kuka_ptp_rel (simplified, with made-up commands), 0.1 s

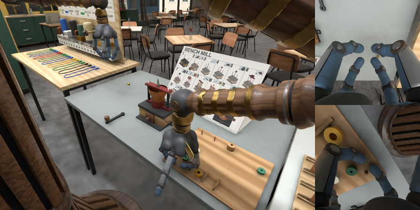R joints 70 73 -146 131 36 -66 -18, 323 -268 792, 0 0 -100, -17 99 0, 18, tips 0 -19 163, 146 0 158, 0 19 163, -146 0 157. L joints 81 82 -100 128 77 -87 3, 501 391 1049, 0 0 -100, -71 71 0, 31, tips 0 25 179, 25 0 179, 0 -25 179, -25 0 178. Torso joints 459. Base. Camera -72 -517 1343, 64 57 -52, 67 -74 0

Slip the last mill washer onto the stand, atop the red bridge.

R: PTP_REL {A1 0.04, A2 -0.03, A3 -0.09, A4 -0.08, A5 -0.07, A6 0.08, A7 -0.02}
R: GRIP(17.6)
L: GRIP(30.5)
